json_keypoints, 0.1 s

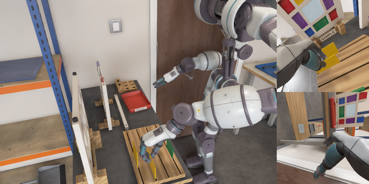R 300 -268 -19, 37 -63 -69, 86 52 -1, 119, tips 21 -14 152, 30 130 154, 6 130 154. L 534 511 70, 9 1 -100, -99 -13 -9, 0, tips 23 -52 152, 30 -70 152, 6 -71 156. Base. Camera 643 1110 774, -9 -85 -53, -99 13 -4
{"right": {"points": [255.5, -193.0, 62.8, 240.2, -304.3, -18.5, 359.2, -232.4, -20.4], "thumb": [21.4, -13.7, 151.9], "index": [29.9, 129.7, 153.6], "middle": [5.8, 130.3, 154.5]}, "left": {"points": [522.8, 509.9, 189.3, 524.3, 509.5, 68.9, 544.0, 512.2, 70.8], "thumb": [22.7, -52.0, 152.2], "index": [30.4, -70.3, 151.6], "middle": [6.0, -70.9, 155.6]}, "base": [0.0, 0.0, 0.000]}

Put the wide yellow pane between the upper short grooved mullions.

{"right": {"points": [255.3, -193.4, 62.7, 240.0, -304.7, -18.7, 358.9, -232.8, -20.6], "thumb": [21.2, -13.5, 151.9], "index": [30.0, 129.5, 153.6], "middle": [5.7, 130.2, 154.5]}, "left": {"points": [524.8, 500.6, 225.3, 526.4, 500.3, 104.9, 546.1, 502.9, 106.8], "thumb": [26.3, -78.0, 140.3], "index": [29.4, -56.3, 145.6], "middle": [7.0, -59.9, 150.6]}}
